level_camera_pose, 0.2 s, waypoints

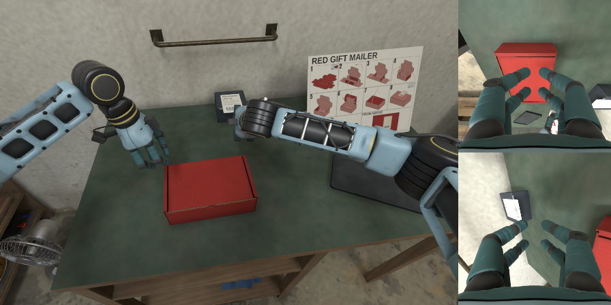R 38 450 519, -11 68 72, 0 73 -69, 20, tips 19 -18 131, 19 18 131, -19 18 131, -19 -18 131. L -174 425 360, 24 97 4, -17 0 99, 12, tips 19 14 131, 19 -14 131, -19 -14 131, -19 14 131. Base. Camera 595, 0 75 67, 100 0 0
R509612380489568572500573431020t500500500i500500500m500500500r500500500 L456606340524597504483500599012t500500500i500500500m500500500r500500500 B500500500

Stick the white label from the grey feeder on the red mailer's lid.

R510613382498559581507581441020m500501500r500500501 Lt500500501m500501500
